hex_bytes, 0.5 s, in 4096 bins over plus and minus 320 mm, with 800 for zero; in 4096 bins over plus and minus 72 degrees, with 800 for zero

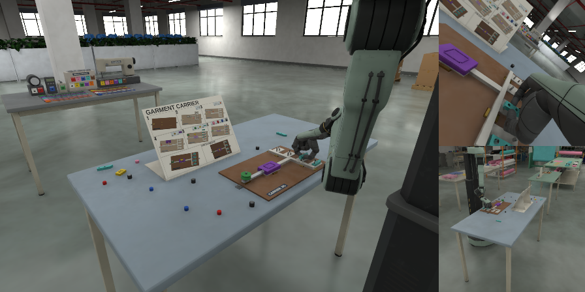R 378 514 1055, -4 100 6, -61 -7 79, 1, tips 22 41 128, 24 69 130, 8 54 76, -13 51 67. Base. Camera 1387, 0 40 92, 100 0 0

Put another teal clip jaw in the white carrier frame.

8017F984D800800800FFF800800800800800800800800800800800800800800800
